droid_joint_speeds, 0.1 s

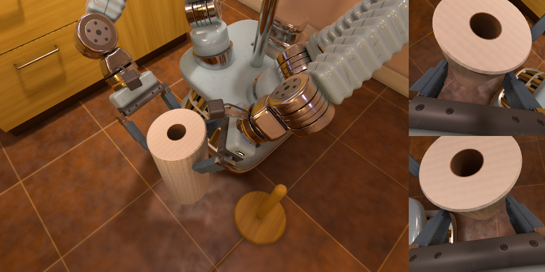R joints -42 32 -18 94 38 55 90, 473 123 561, -7 66 -75, 100 9 -2, 94. L joints -22 -9 -29 125 17 42 106, 433 218 564, 40 -51 -76, -78 -63 1, 94. Torso joints 96. Camera 601 405 1018, -35 -39 -85, -74 67 0

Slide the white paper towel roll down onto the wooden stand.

[-0.29, 0.07, 0.12, -0.12, -0.07, 0.02, 0.23, 0.00, 0.29, -0.55, 0.02, 0.10, -0.35, 0.31, 0.17, 0.00, 0.000]
